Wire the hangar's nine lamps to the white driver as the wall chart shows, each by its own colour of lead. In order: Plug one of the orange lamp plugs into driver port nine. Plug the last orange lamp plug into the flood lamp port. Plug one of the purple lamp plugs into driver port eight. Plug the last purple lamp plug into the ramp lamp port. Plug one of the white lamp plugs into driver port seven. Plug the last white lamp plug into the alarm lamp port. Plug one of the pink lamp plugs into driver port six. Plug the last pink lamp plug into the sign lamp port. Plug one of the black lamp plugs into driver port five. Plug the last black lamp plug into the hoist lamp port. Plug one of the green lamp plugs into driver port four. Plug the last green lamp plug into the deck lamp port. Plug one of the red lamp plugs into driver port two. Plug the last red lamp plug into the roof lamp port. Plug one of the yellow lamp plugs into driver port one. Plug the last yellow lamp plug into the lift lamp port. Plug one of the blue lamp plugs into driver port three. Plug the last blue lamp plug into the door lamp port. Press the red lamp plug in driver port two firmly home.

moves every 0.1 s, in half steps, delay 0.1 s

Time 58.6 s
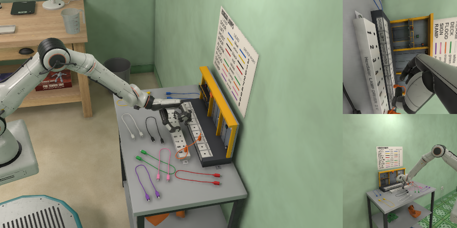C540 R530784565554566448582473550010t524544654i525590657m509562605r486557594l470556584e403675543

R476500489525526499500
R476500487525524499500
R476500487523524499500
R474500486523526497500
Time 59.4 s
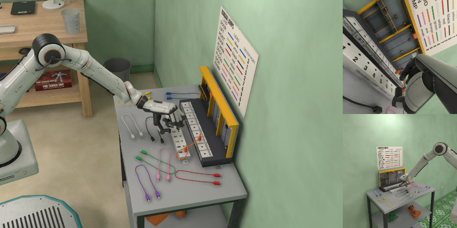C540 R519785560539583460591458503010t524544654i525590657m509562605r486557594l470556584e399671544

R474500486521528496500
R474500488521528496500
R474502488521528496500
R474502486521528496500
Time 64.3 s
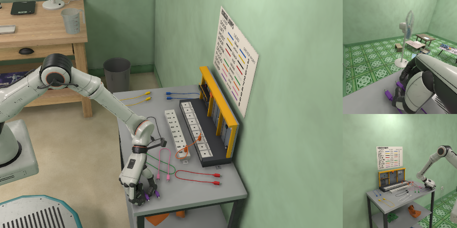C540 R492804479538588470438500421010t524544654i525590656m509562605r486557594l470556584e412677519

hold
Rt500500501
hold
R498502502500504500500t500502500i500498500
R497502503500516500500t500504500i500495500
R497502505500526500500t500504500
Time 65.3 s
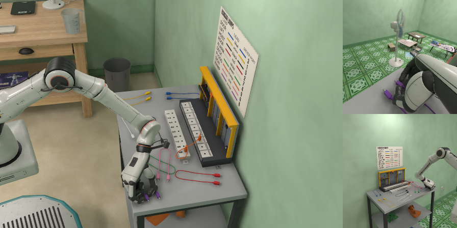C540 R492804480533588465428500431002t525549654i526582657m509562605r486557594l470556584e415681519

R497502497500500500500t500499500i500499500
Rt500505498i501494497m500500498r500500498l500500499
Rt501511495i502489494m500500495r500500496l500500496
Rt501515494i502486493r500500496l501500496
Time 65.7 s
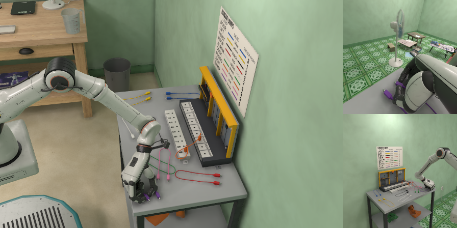C540 R492804479534588465428500431001t525549654i526580656m509562604r486557593l470556584e415681519

Rm500500495r500500496l501501496
Rm500500496r500500496l501501496
Rt502514494i503487493m500500496r500500496
R498496500m500500496r500501496l500501497
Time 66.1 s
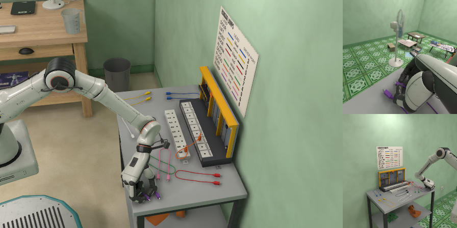C540 R492804479534588465428500431000t525551654i526579656m509562598r486557588l470557579e415681519

R498476502500496498500m500500496r500501496l500501497
R501456506498492498500t501512495i501488493m500500496r500501496l500501497
R505460513498482502500t501510496i500489494m500500496r499501496l500501497
R510480521498474510500t502512496i501488494m500501497r499501497
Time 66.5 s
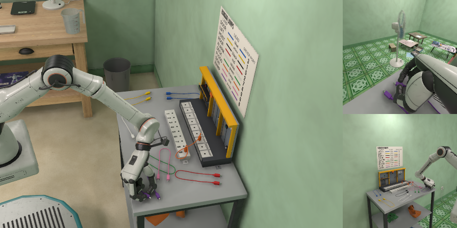C540 R493798480536587466431500427000t524551653i526579656m509562592r486558582l470558574e411676520

R512490521496470511500t503513495i503487493m500502498r499502498l500501498
R512490523496468511500t503514494i503486492l500501499
R511490525495468513500t503512495i503487493m500501499r500502499
R513490525493468513500t503514494i502486492r500502499
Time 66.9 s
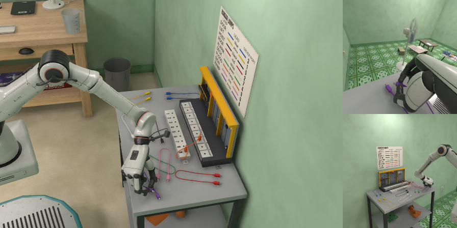C540 R495796485535589472448494415000t524552654i527579657m509564589r486559580l469559572e410674521

R513492525494468511500
R513490525494468511500
R513490523493468513500
R512492523493468513500
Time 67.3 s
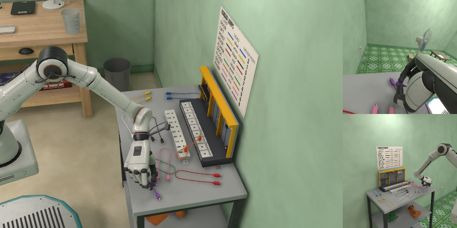C540 R498795491532591475471485406000t523552654i527579657m509564589r486561579l469560572e408673524

R513492525494468511500
R513490527494468511500
R513490525491468512500
R513490523491468512500
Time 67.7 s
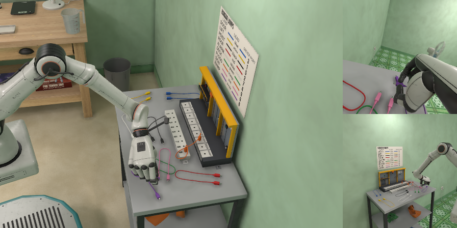C540 R502793497528594478500477403000t523552654i526579657m509564589r486561579l469560572e405671526

R513490523492468510500
R513490525490468510500
R513492525489470512500
R515490526489470512500
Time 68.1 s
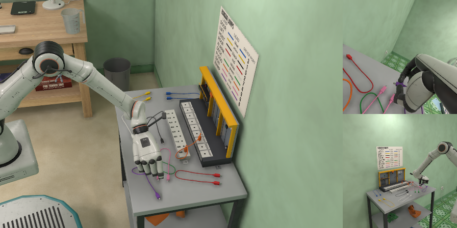C540 R504792502524594477523472407000t523552654i526579657m509564589r486561579l469560572e404670527

R515490526488470510500
R513490527488468510500
R513490525487470512500
R515490526487470512500
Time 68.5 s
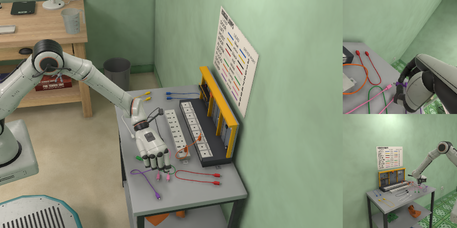C540 R508790508520594473549466420000t523552654i526579657m509564589r486561579l469560572e403669529

R515492526488470510500
R513492525488470510500
R513492525486470509500
R513492527484470509500
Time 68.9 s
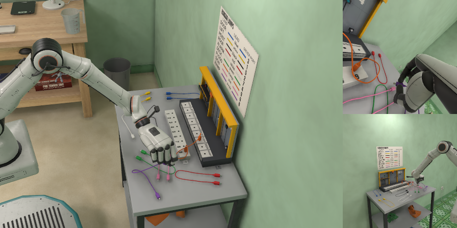C540 R511788513518593468566464434000t523552654i526579657m509564589r486561579l469560572e402668530

R513492527484472509500
R513492525484470509500
R513492525483470511500
R513492525484472509500
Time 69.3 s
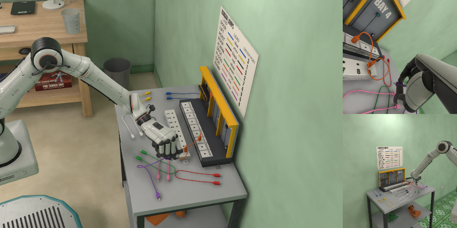C540 R515786518519590460582463456000t523552654i526579657m509564589r486561579l469560572e402668531

R515490526484472509500
R513492525484472509500
R513492527482472506500
R513492527482472506500
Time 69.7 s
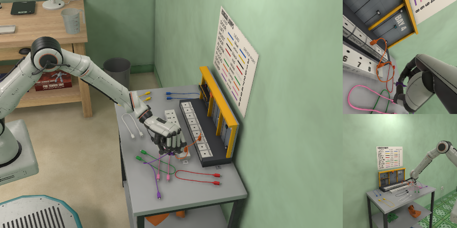C540 R518785524521585452592466480000t523552654i526579657m509564589r486561579l469560572e401668532

R513492527482472508500
R513492525480472506500
R513492525480472506500
R513492525480472506500
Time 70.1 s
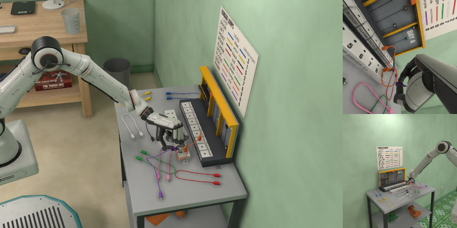C540 R522783530528577443595471508000t523552654i526579657m509564589r486561579l469560572e401669533

R515490526480472506500
R513492527478472506500
R513492527478474506500
R511492525478474506500
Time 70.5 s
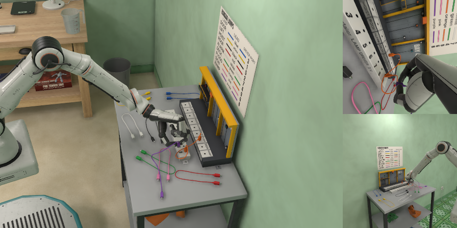C540 R526781536536569437593480532000t523552654i526579657m509564589r486561579l469560572e402669534

R513492525479474504500
R513492525479474504500
R511492525481476504500
R510492522481476504500
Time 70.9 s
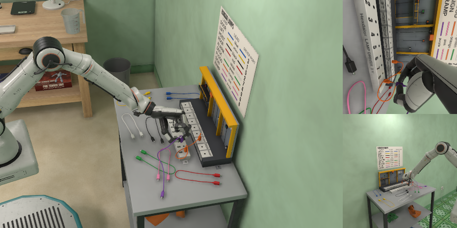C540 R529779541545560434586490549000t523552654i526579657m509564589r486561579l469560572e402670535

R508494520481478502500
R509496516485482501500
R507504514487486501500
R504510509489490502500
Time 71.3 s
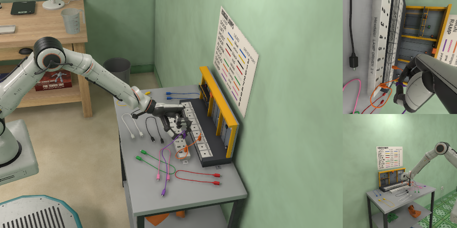C540 R533778546555551434577501564000t523552654i526579657m509564589r486561579l469560572e403671536

R501506504496494501500
Rt504512495i502487493
Rt503507497i501491495
Rt503505498i501493496
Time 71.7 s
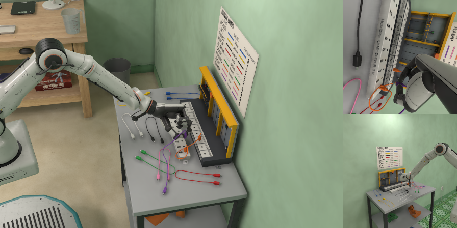C540 R533779547557549434574504567000t524552654i526579657m509564589r486561579l469560572e403672536

hold
hold
hold
hold
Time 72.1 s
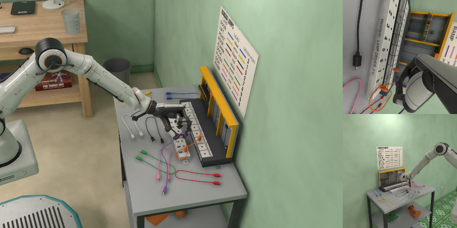C540 R533779547557549434574504567000t525551654i526579657m509564589r486561579l469560572e403672536

hold
hold
R498500500
R498514500t501509497i501492496
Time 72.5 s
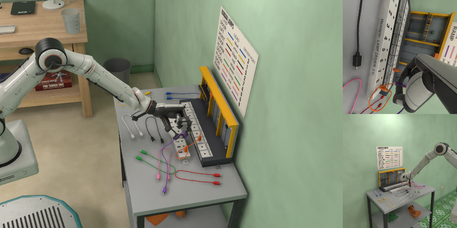C540 R533779547557549434574504567000t525551654i526579657m509564589r486561579l469560572e403672536

R498530500t501509496i502491495
R498536500498498498500
R498532500
R498526500
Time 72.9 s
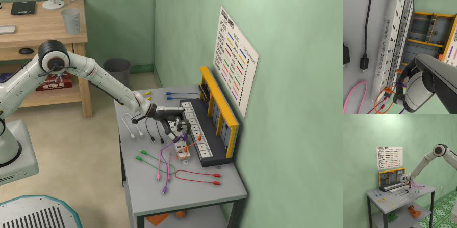C540 R533786547558548434574504567000t524551654i527579657m509564589r486561579l469560572e406676538

R500518498
R498514498
R496512499
R496510499503500497500
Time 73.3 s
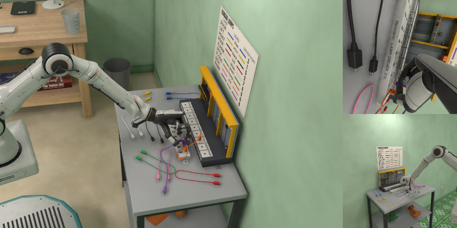C540 R533790547558548434574504567000t524551654i527579657m509564589r486561579l469560572e408678538

R498508498505500495500
R497508495505500495500t502510496i501490495
R497508495505500495500t502512495i501488493
R497508495503500497500t503514494i502486492
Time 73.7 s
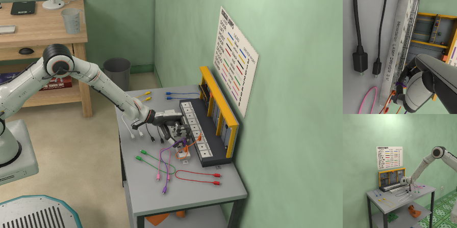C540 R533791547559548435574499568000t524551654i527579657m509564589r486561579l469560572e408679538

Rt503516493i503484491
Rt504518492i504483490
Rt504520490i504481488
hold
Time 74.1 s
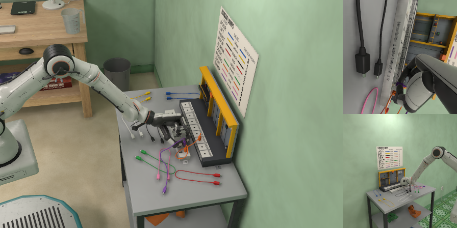C540 R533791547560548436574497568000t523552654i526579657m509564589r486561579l469560572e409679538

R497508495502500498500
R497510495503500497500
R495512493503500497500
R495514493503500497500
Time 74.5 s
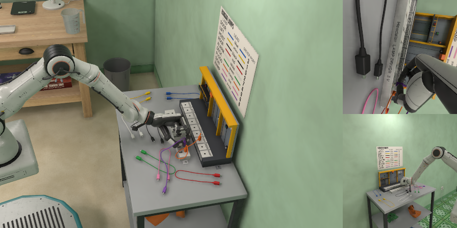C540 R533792548561548437574495568000t523552653i527579657m509564589r486561579l469560572e409680538

R496516491505502497500
R496518491505502497500
R494520491503500497500
R494520491502500498500
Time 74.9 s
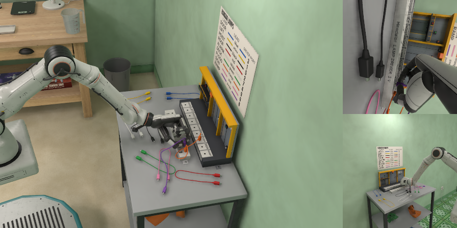C540 R533792547563548438574490567000t522552653i527579657m509564589r486561579l469560572e409680538

R498516491t506518492i503480488
R497512493
R497508493495500505500
R499504496490500510500
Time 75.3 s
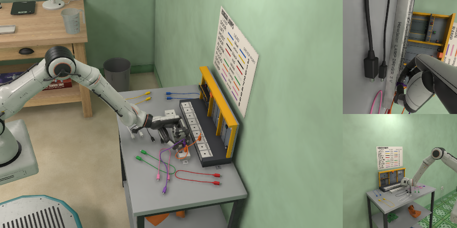C540 R533793547563548439573488567000t522552653i527579657m509564589r486561579l469560572e410681538

R501500496490502510500
R500498498492500509500
R500498498495500505500
hold
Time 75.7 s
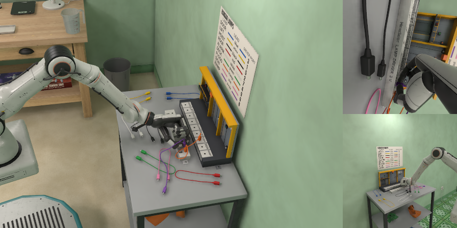C540 R533793547560548436574498568000t524552654i527579657m509564589r486561579l469560572e409680538

hold
Rt504515493i502485491
Rt501505498i500495497
Rt500499500i501500500
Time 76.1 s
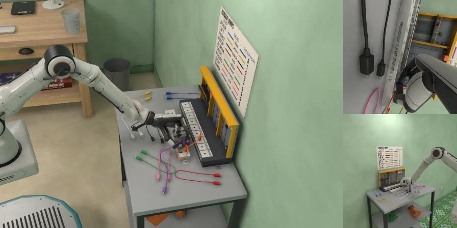C540 R533793547560548435574499567000t524552654i526579657m509564589r486561579l469560572e409680539

Rt500499500i501501500
Rt500498500i500502500
Rt500498500i499502500
R498498498t500494501i499507500m500499503r500499502l500499502
Rt501493500i499509499m500499508
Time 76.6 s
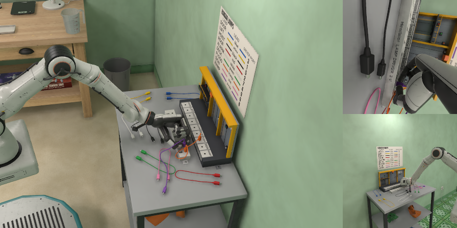C540 R533793547559548435574499567002t523549654i526582657m509564589r486561579l469560572e409680538

Rt501496500i499506499m500497510r500497509l501497507
Rt501499500i499502500m500499510r500498506l502496506
Rm500500508l501498507
Rr500498504l501500505
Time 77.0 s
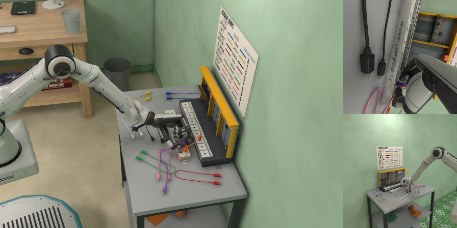C540 R533793547560548435574499567010t524544654i525590656m509561601r486558587l470555579e409680538

R496496501m499500503r500498505l500501504
R485486515l501500503
R469474530m500500501r500500503
R456468546r500501502
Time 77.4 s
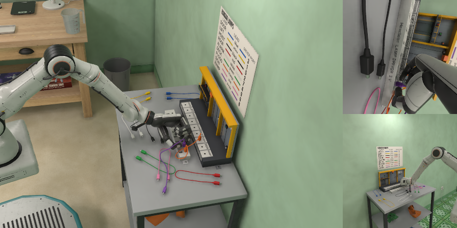C540 R532792548560548435574499567010t524544654i525590657m509561605r486556592l470556584e408679539

R450466551
R456452546
R469432532
R484414517
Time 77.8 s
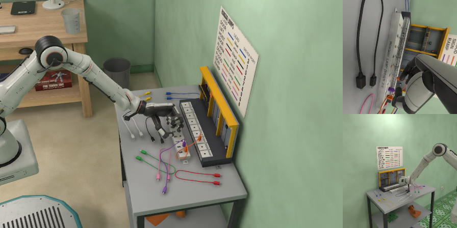C540 R522782560560547436574498568010t524544654i525590657m509562605r486557593l470556585e398670543

R493404505
R498400498
R500402498
R500406498
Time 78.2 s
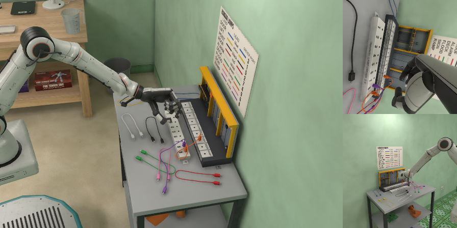C540 R520764561560548436574499568010t524544654i525590657m509562605r486557593l470556585e391662539

R500414498
R500422498
R498434498
R498446498
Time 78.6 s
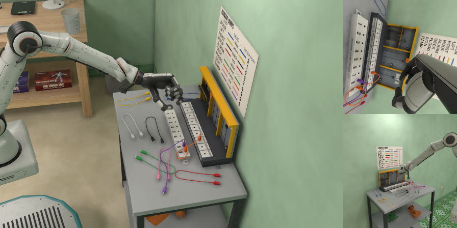C540 R521746561560548435574499567010t524544654i525590657m509562605r486557593l470556585e383655535

R500458500
R500476500
hold
R498498498
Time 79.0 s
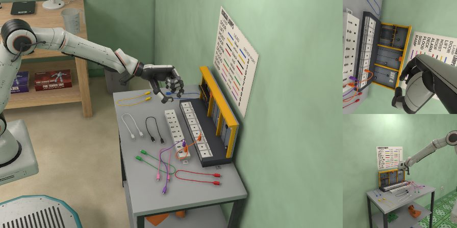C540 R521737561559548435574499567010t524544654i525590657m509562605r486557593l470556585e380653533

hold
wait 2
R498500498
hold
hold
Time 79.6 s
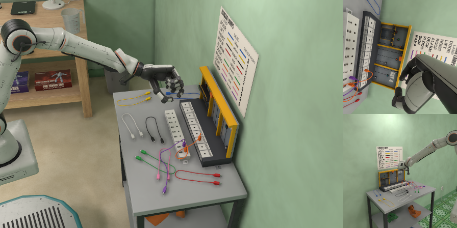C540 R521737561559548435574499567010t524544654i525590657m509562605r486557593l470556585e380653533

hold
B502497500
B509489500
B520478500
R503502495 B529468500
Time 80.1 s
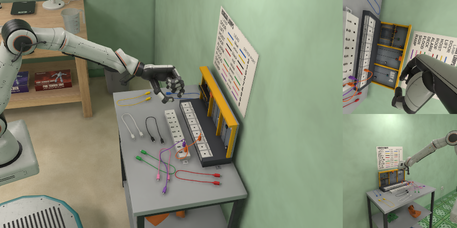C540 R522737560560547435574499567010t524544654i525590657m509562605r486557593l470556585e382653532

B535461500
B538457500
B537458500
B534461500
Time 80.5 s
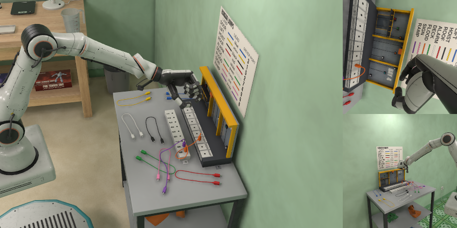C540 R546737551559548435574499567010t524544654i525590657m509562605r486557593l470556585e408653522

B527469500
B519478500
B510489500
hold
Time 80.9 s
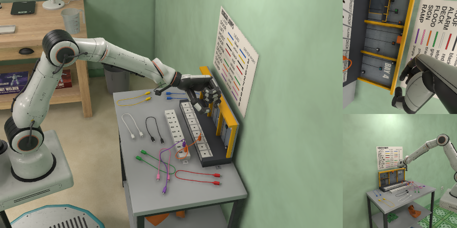C540 R560737544559548435574499567010t524544654i525590657m509562605r486557593l470556585e419653517

hold
hold
hold
hold
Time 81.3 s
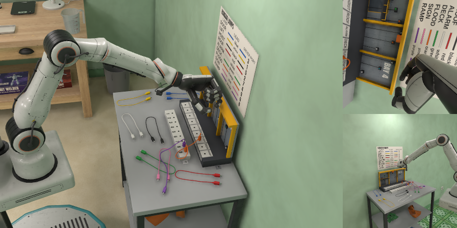C540 R561737545559548435574499567010t524544654i525590657m509562605r486557593l470556585e420653517

hold
R504500493495498493500
R511502488489498483500
R514504483487494477500
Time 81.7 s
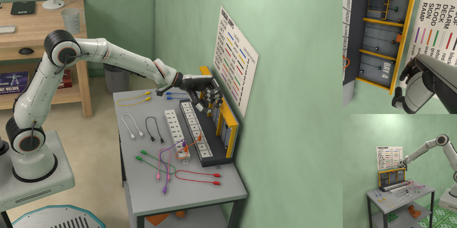C540 R562737544561544434574498568010t524544654i525590657m509562605r486557593l470556585e422654517

R516502481487490473500
R517504477490486469500
R517504477492480470500
R513504476496476472500
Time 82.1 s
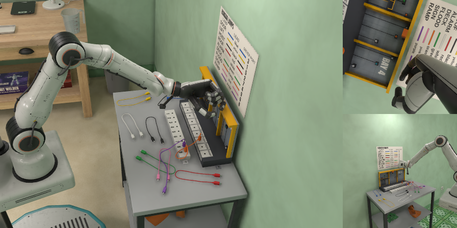C540 R566737540574525437567489574010t524544654i525590657m509562605r486557593l470556585e426656516

R511504476499472475500
R509504475503470478500
R506504473506468483500
R502506472509468488500
